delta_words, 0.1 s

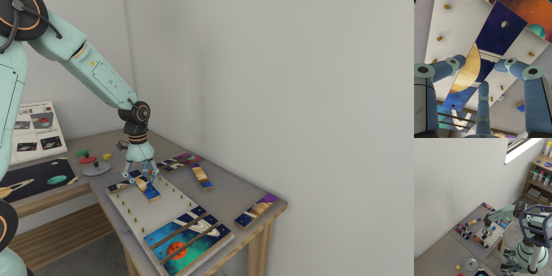R -233 407 633, 0 100 1, 79 0 62, 44, tips 0 -37 147, 21 14 145, -23 14 145. Base. Camera 485, 0 37 93, 100 1 0

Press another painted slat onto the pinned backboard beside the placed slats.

R right 33 near 32 cw 23 close 16t500512497i501492499m500493499
